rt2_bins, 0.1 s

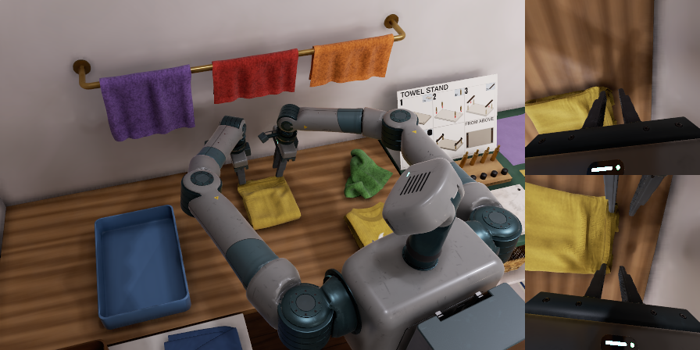R 767 -48 847, 12 8 -99, 98 -17 11, 30. L 792 85 846, 9 -11 -99, 98 -17 10, 30. Base. Camera -296 503 2099, 62 -29 -73, -42 -91 0

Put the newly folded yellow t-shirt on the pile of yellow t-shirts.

0 123 129 134 127 121 127 196 123 129 134 127 121 129 196 128 128 128
